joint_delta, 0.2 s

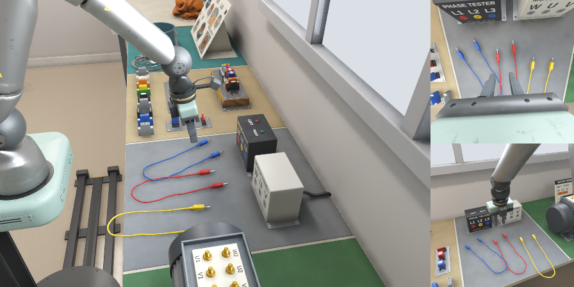R joints -1 19 4 118 -3 35 6, 504 36 170, 15 0 -99, 2 -100 0, 30. Torso joints 528. Base. Camera 405 -787 753, 16 79 -60, 98 -19 0

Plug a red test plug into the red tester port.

R481536492529484403521500 B500500500
